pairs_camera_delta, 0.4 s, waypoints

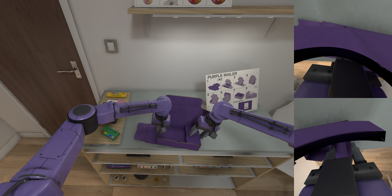R 274 201 664, -28 70 66, 94 32 6, 53. L 73 189 707, -2 76 65, 98 13 -12, 3. Base. Head 14 41. Camera 1465, 0 -76 -65

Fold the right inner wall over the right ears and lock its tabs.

R: position x=+2 y=+14 z=+13 rotation rx=-2.9 ry=+10.0 rz=-11.8 grip=-10 | L: position x=+1 y=+1 z=+1 rotation rx=+0.0 ry=-0.3 rz=+0.3 grip=-3 | base forward=+0 left=+0 turn_left=+0.0
